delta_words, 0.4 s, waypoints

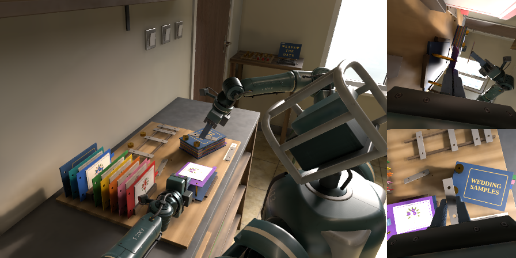R 61 501 918, -39 91 15, 36 0 93, 21. L 2 560 709, 32 21 92, 8 -98 20, 1. Base. Camera 625, 2 47 88, 100 -4 0

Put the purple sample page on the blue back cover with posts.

R right 0 close 21 L down 9 tipaway 0 close 1 B500500500
